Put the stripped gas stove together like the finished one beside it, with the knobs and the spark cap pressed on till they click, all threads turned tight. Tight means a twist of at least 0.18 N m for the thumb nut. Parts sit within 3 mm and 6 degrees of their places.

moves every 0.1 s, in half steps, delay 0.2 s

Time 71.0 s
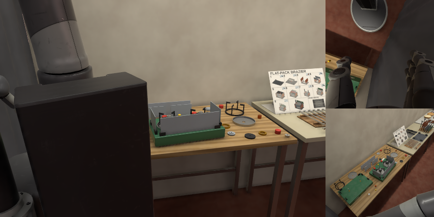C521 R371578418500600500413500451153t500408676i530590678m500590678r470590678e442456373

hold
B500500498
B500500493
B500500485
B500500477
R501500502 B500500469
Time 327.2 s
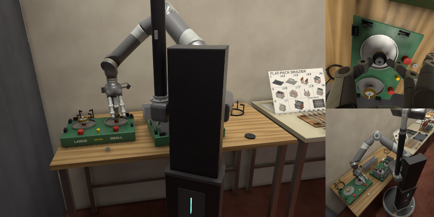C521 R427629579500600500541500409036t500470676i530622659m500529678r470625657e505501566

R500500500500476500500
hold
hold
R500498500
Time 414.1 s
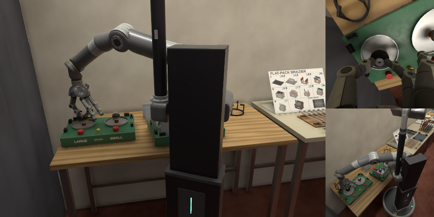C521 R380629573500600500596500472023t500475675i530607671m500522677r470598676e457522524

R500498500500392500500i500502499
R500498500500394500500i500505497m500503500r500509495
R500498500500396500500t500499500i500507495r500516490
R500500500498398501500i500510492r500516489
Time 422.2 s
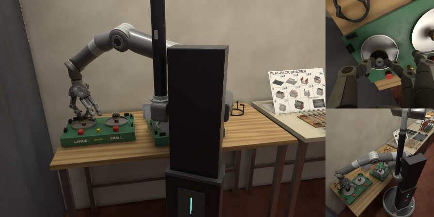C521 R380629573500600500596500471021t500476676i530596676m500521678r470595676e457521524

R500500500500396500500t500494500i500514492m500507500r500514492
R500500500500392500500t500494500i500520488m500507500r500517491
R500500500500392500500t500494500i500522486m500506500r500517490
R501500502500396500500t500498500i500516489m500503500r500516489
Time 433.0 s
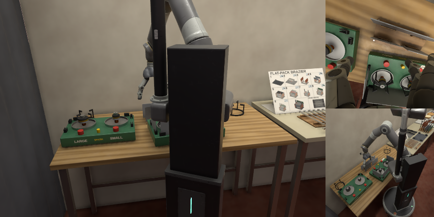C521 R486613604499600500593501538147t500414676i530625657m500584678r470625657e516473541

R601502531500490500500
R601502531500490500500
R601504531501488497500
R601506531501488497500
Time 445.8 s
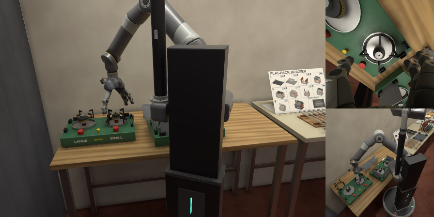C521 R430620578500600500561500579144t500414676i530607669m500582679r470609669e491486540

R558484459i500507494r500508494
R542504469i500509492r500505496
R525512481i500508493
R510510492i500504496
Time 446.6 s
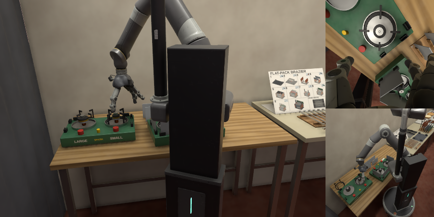C521 R444615568500600500561500579146t500414676i530625657m500583678r470621660e501474532

B497500508
R501500497r500503497 B495500518
Rr500500499 B492500528
R499500496 B488500537
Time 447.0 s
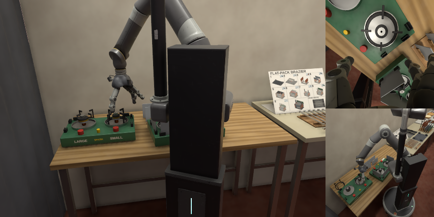C521 R441615565500600500559500581146t500414676i530625656m500583678r470625657e499474530

B485499545
Rr500501500 B483499552
Rr500500501 B482499558
R500500500r500500501 B480499564
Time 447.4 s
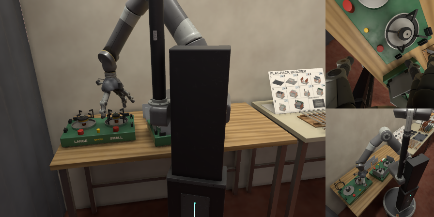C521 R429615545500600500548500588146t500414676i530625656m500583678r470625656e491474518

B478498570
R499498498500498500500 B476498574
B475498576
R502498499 B474498578
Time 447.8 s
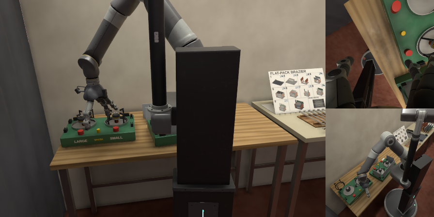C521 R414615511501600500527500596146t500414676i530625656m500583678r470624658e481475498

R502500499 B474498580
B475498579
B475498577
B476498575
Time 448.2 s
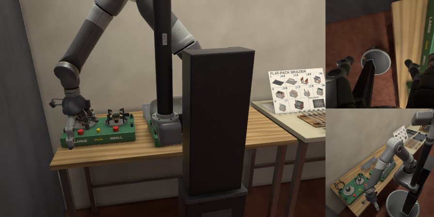C521 R408615474501600500506500600146t500414676i530625656m500583678r470623658e477475479

B477498572
B478498568
B480498562
B482499555
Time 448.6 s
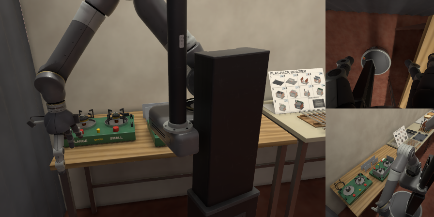C521 R410615434501600500483500599146t500414676i530625656m500583678r470623658e476475454

B484499547
R499500504 B487499541
B490499533
B492499525
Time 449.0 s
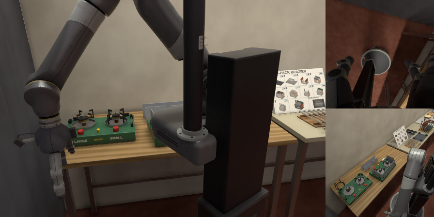C521 R417615406501600500467500594146t500414676i530625656m500583678r470623658e479475436

B495499515
R501498502 B498499508
R499500504498502501500 B500499512
B501499528
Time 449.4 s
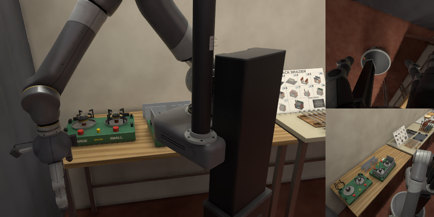C521 R422615396500600500461500592146t500414676i530625656m500583678r470623658e482474428

R501500497 B501499545
R502498493 B500499555
B500499556
B500499548
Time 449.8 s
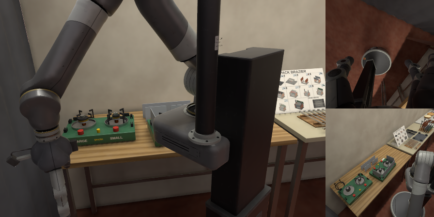C521 R425615384500600499453501588146t500414676i530625656m500583678r470623658e482474424

B500499533
R499500503 B501499513
R498500505 B508499500
R498500505500500500500 B519499496
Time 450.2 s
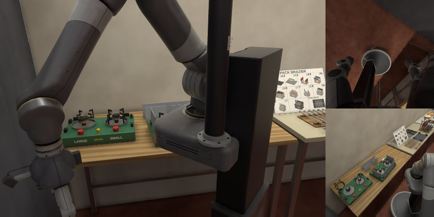C521 R433615369500600500442500582146t500414676i530625656m500583678r470623658e485474414

B533499499
B545500502
B553500501
B558500499
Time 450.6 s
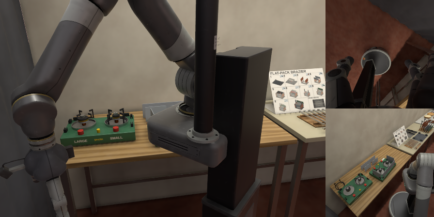C521 R423615379500600500445500583146t500414676i530625656m500583678r470623658e478474420

B560500498
B560501497
B555501497
B548501496
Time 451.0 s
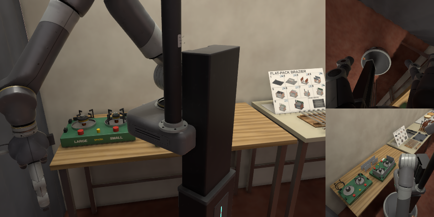C521 R402615398500600500446500584146t500414676i530625656m500583678r470623658e459474437

B537501496
B525501498
B511501499
hold
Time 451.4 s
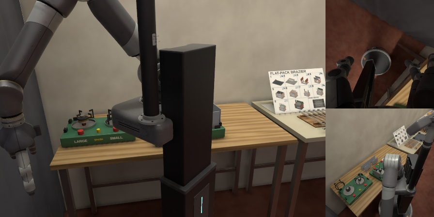C521 R386615413500600500447501585146t500414676i530625656m500583678r470623658e441474454

hold
hold
hold
hold
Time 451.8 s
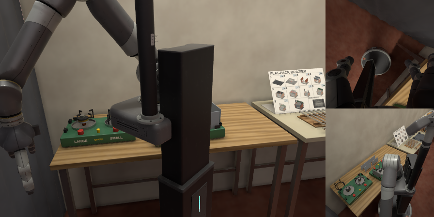C521 R387615412500600500447500585146t500414676i530625656m500583678r470623658e440474454

hold
hold
hold
R499492509500498500500 B500500500
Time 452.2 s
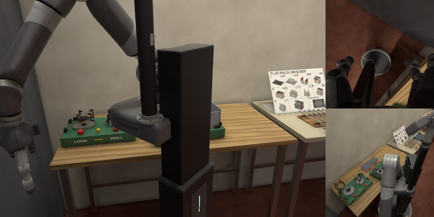C521 R386615413500600500447500585146t500414676i530625656m500583678r470623658e440474454

R500482517
R498478537500496500500
R494480557500496500500
R492482581500496500500
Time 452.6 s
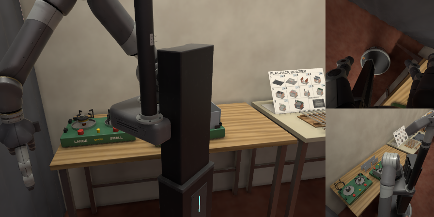C521 R386612417500600500445500584146t500414676i530625656m500583678r470623658e442472457

R491484596500496500500
R491486604500494500500
R489488605
R489492603502496499500
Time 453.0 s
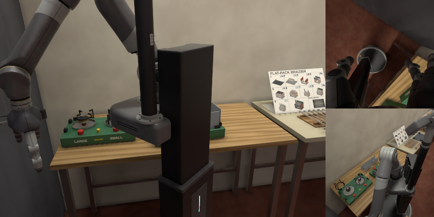C521 R384609434500600500443500582146t500414676i530625656m500583678r470623658e445469464

R489494603502494499500
R489494605
R490494607500496500500
R489498605500496500500
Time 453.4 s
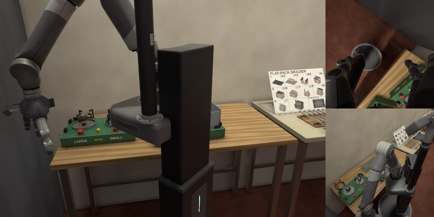C521 R382607457500600500439500580146t500414676i530625656m500583678r470623658e447466474

R489500603502496499500
R489500603502496499500
R489498605500494500500
R490500607
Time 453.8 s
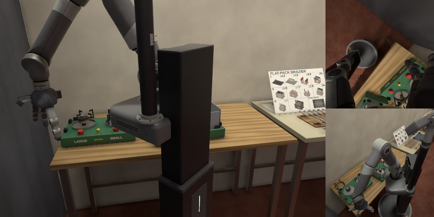C521 R380607480500600500437500577146t500414676i530625656m500583678r470623658e448466483

R489502605502496499500
R489502603502496499500
R489502603502494499500
R491504604
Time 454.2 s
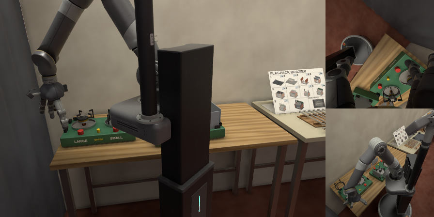C521 R378607504500600500434500575146t500414676i530625656m500583678r470623658e446467491

R489506605501496502500
R489506605501496502500
R489506605500496500500
R491508603500496500500
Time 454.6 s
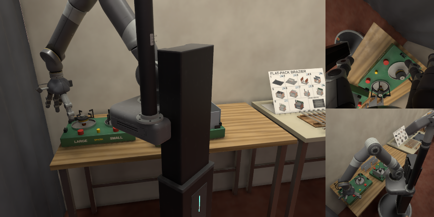C521 R375608530500600500431500572146t500414676i530625656m500583678r470623658e442472503

R489510603503494501500
R489510603503494501500
R491510603
R491514604501496502500
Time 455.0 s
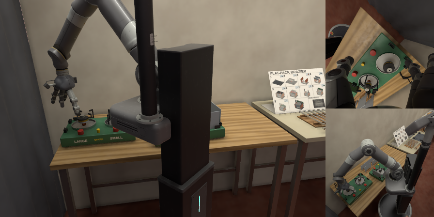C521 R373610550500600500428500569146t500414676i530625656m500583678r470623658e440476512

R489514605501494502500
R489516603
R489518603502496499500
R491520603502494499500
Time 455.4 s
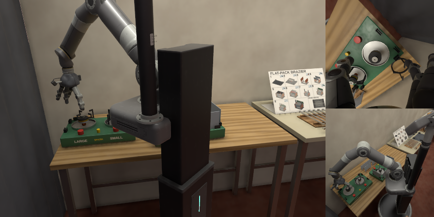C521 R371612573500600499426500567146t500414676i530625656m500583678r470623658e436485524

R491522603501496502500
R490526601501496502500
R490532601503496501500
R489538597503496501500
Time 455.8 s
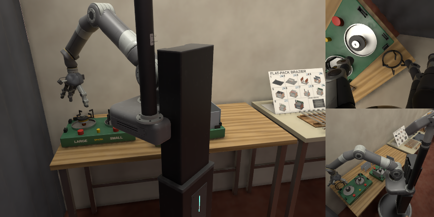C521 R369617596501600499423501564146t500414676i530625656m500583678r470623658e433498536

R491544590503494501500
R494550576
R493552555501496502500
R496544531501496502500
